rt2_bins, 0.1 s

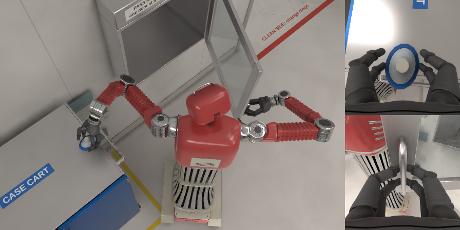R 268 -250 1052, -27 93 -25, 96 28 0, 0, tips 18 -6 145, 18 8 146, -18 8 145, -18 -7 145. L -67 622 1205, -45 33 -83, 66 75 -6, 74, tips 18 45 147, 18 -45 146, -18 -46 147, -18 46 147. Camera -668 158 2797, 45 2 -89, 7 -100 1

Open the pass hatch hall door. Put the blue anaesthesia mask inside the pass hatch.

0 134 116 128 128 128 126 254 128 131 126 128 124 126 128 124 125 128 132 126 128 128 128 128 128 128 105 128 128 128 128 128 128 128 128 128 128 128 128
